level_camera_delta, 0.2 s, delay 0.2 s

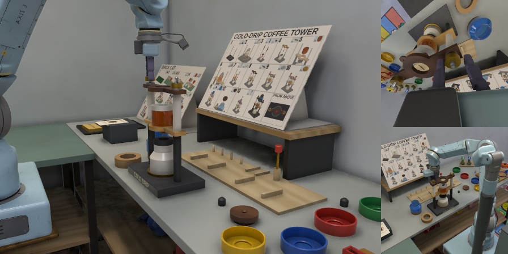R -109 62 950, 0 100 0, -23 0 97, 34. Camera 1146, 0 21 98, 100 0 0

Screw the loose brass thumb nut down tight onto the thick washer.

R500500501500501500483
